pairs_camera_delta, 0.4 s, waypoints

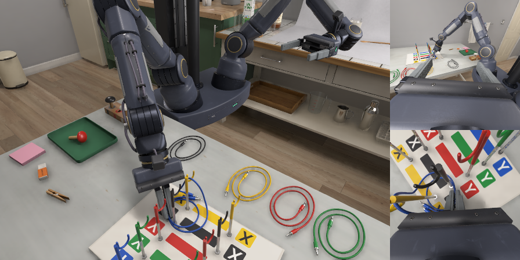R -66 197 621, 21 97 13, -92 24 -32, 3. L 331 -254 837, -91 31 -29, -41 -50 76, 110. Camera 1347, -1 -81 -59

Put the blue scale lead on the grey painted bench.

R: position x=-1 y=-6 z=-2 rotation rx=+0.4 ry=+0.0 rz=+0.0 grip=-3 | L: position x=+0 y=+0 z=+0 rotation rx=+0.0 ry=+0.0 rz=+0.0
